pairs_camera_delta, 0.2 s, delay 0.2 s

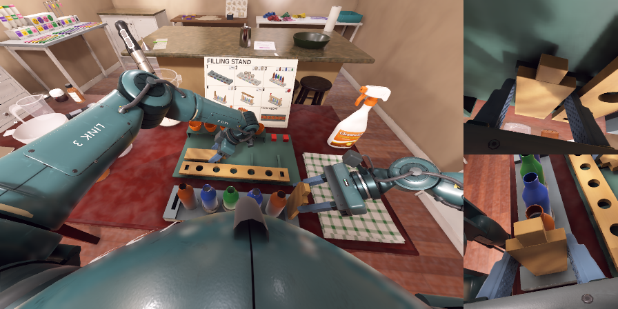R 182 112 408, -79 34 51, 8 -76 64, 55. L -75 -2 631, -61 48 63, -8 76 -65, 60. Base. Head 5 50. Camera 515, 0 -65 -76

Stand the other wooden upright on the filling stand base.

R: position x=-1 y=+0 z=+0 grip=+11 | L: position x=+0 y=+4 z=+7 rotation rx=+0.0 ry=+0.1 rz=+0.0 grip=-10 | base forward=+0 left=+0 turn_left=+0.0
